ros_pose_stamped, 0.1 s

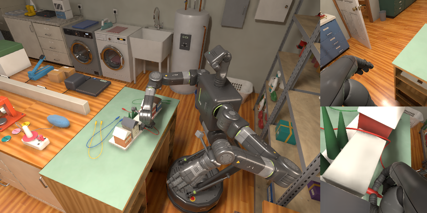R 451 -47 900, 33 -1 -94, -61 -77 -20, 0, tips 18 36 106, 19 56 108, 7 45 63, -11 43 55, -22 42 51. L 326 472 1133, 21 -35 -91, -86 -50 0, 96, tips 15 12 123, 21 -106 124, 4 -106 125, -13 -107 122, -28 -104 102. Base. Camera 489 897 1865, -12 -77 -63, -99 14 2
right_pose: {position: {x: 0.4507, y: -0.0474, z: 0.9003}, orientation: {x: -0.927, y: 0.335, z: -0.160, w: 0.051}}
right_gripper: {position: 0.0000}
right_thumb: {thumb_x: 0.0175, thumb_y: 0.0359, thumb_z: 0.1060}
right_index: {index_x: 0.0186, index_y: 0.0557, index_z: 0.1079}
right_middle: {middle_x: 0.0067, middle_y: 0.0452, middle_z: 0.0627}
right_ring: {ring_x: -0.0106, ring_y: 0.0434, ring_z: 0.0552}
right_little: {little_x: -0.0220, little_y: 0.0424, little_z: 0.0507}
left_pose: {position: {x: 0.3258, y: 0.4716, z: 1.1330}, orientation: {x: 0.848, y: -0.487, z: 0.183, w: 0.103}}
left_gripper: {position: 0.0960}
left_thumb: {thumb_x: 0.0151, thumb_y: 0.0120, thumb_z: 0.1231}
left_index: {index_x: 0.0211, index_y: -0.1057, index_z: 0.1242}
left_middle: {middle_x: 0.0040, middle_y: -0.1062, middle_z: 0.1253}
left_ring: {ring_x: -0.0125, ring_y: -0.1069, ring_z: 0.1215}
left_little: {little_x: -0.0281, little_y: -0.1044, little_z: 0.1022}
base: {forward: 0.0000, left: 0.0000, turn_left: 0.000}

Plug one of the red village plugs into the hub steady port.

right_pose: {position: {x: 0.4572, y: -0.0528, z: 0.9002}, orientation: {x: -0.926, y: 0.338, z: -0.163, w: 0.050}}
right_thumb: {thumb_x: 0.0225, thumb_y: 0.0561, thumb_z: 0.0942}
right_index: {index_x: 0.0237, index_y: 0.0363, index_z: 0.0928}
right_middle: {middle_x: 0.0067, middle_y: 0.0452, middle_z: 0.0622}
right_ring: {ring_x: -0.0108, ring_y: 0.0434, ring_z: 0.0548}
right_little: {little_x: -0.0214, little_y: 0.0424, little_z: 0.0510}
left_pose: {position: {x: 0.3265, y: 0.4714, z: 1.1328}, orientation: {x: 0.848, y: -0.487, z: 0.181, w: 0.103}}
base: {forward: 0.0001, left: -0.0001, turn_left: 0.000}
